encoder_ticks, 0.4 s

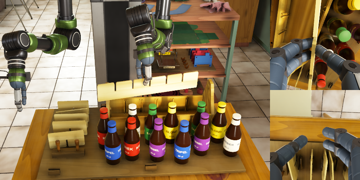R joints 24 -3 118 18 -78 148, 470 -370 915, 1 -7 -100, -99 -14 0, 25, tips 0 -21 146, 12 20 147, -12 20 147. L joints -23 7 124 -23 -100 -153, 474 96 1004, -6 1 -100, 96 26 -6, 0, tips 0 6 145, 12 -10 146, -12 -10 146. Torso joints 664. Base. Camera 1543 1 1599, -86 5 -51, 6 100 0
2325,2016,3385,2249,1159,3732,25,0,-21,146,12,20,147,-12,20,147,1785,2125,3456,1787,912,312,0,0,6,145,12,-10,146,-12,-10,146,664,0,0,2048

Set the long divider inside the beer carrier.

2324,2017,3384,2249,1160,3733,24,0,-21,146,12,20,147,-12,20,147,1823,1974,3494,1789,1001,352,0,0,-12,135,12,8,138,-12,6,139,664,0,0,2048
